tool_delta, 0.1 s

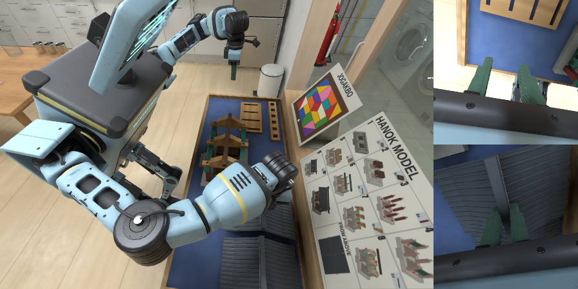R 140 603 254, 0 100 -1, 99 0 -11, 14. L 72 473 811, 0 100 0, -12 0 -99, 39. Base. Camera 1506, -1 76 65, 100 1 0

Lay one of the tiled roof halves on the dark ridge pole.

R500500453500500500486 L500500500 B500500500
